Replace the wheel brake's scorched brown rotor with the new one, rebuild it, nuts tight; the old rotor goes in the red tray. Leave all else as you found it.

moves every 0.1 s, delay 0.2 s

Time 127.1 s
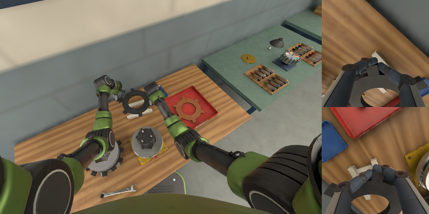C559 R485694377497600495512496401008t500487643i512503645m488522646e532644287 L427695387502600495545504589008t500513644i512497645m488478646e436644289

R517449435500507501500t500522489i500489495m500476490 L522449449499508500500i500511495m500524490
R520463423499508501500 L526461440500509500500
R521472417499509500500 L529472436500510500500
R521481414499510500500 L530480433499510500500
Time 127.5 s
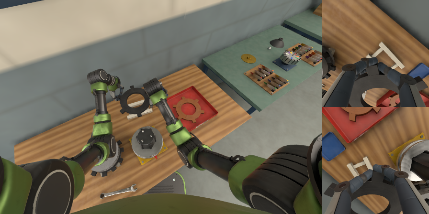C559 R489678360496600496505496400008t500487643i512503645m488522646e536650276 L432678374501600494551504586008t500513644i512496645m488478646e438649281

R522486414499510500500 L530486433499510500500
R522489413499510500500 L531489432499510500500
R522490413499510500500 L531491431499510500500
R521491413500510500500 L531491431499510500500
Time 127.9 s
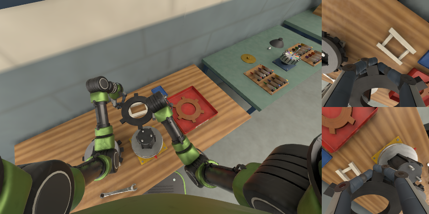C559 R497673331496600496493496400008t500487643i512503645m488522646e545656259 L442673352500600494560504580008t500512644i512496645m488478646e442654266

R521493415500510500500m500475489 L531493432499510499500
R518501427500509500500 L527501442499509499500
R514510443499507500500 L521510454499507499500m500525489
R508520465 L514520471
